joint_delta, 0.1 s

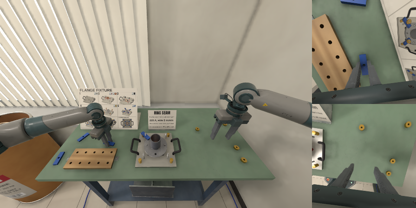R joints 83 64 -77 124 -88 97 -120, 488 -338 294, 0 0 -100, 0 -100 0, 70. L joints 74 55 -85 113 78 -86 134, 540 302 163, 0 0 -100, 97 -24 0, 22. Torso joints 711. Base. Head 0 35. Camera 143 0 752, 81 0 -58, 0 -100 0

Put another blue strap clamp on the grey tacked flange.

L502501501502501499501478 B500500500
